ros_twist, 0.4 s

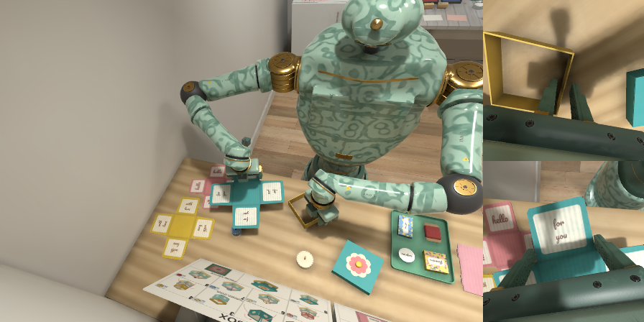R 330 -327 76, -28 -9 -96, -31 95 0, 95. L 406 -48 32, 1 1 -100, 71 70 1, 22. Base. Camera 804 -59 859, -54 -31 -78, -33 93 -14

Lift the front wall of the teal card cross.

right_twist: {linear: {x: 0.000, y: 0.000, z: 0.000}, angular: {x: 0.00, y: 0.00, z: 0.00}}
right_gripper: {position: 0.089}
left_twist: {linear: {x: -0.017, y: 0.044, z: 0.105}, angular: {x: -0.22, y: -0.08, z: -0.41}}
left_gripper: {position: 0.022}
cmd_vel: {linear: {x: 0.000, y: 0.000}, angular: {z: 0.000}}
